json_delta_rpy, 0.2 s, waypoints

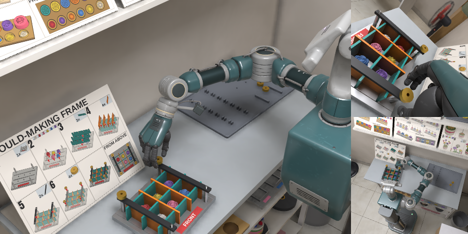R 494 150 96, 1 0 -100, -15 99 0, 39, tips 15 20 124, 24 74 125, 6 74 125, -10 40 66, -21 39 59. Base. Camera -220 868 1034, 53 -59 -61, -75 -66 -1

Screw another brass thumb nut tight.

{"arm": {"position": {"x": 0.3, "y": 0.8, "z": 0.2}, "rotation": {"roll": -0.3, "pitch": -0.1, "yaw": 26.4}, "thumb": {"thumb_x": 0.1, "thumb_y": -0.1, "thumb_z": 0.0}, "ring": {"ring_x": 0.0, "ring_y": 0.0, "ring_z": 0.1}, "little": {"little_x": 0.6, "little_y": 0.2, "little_z": -0.7}}}
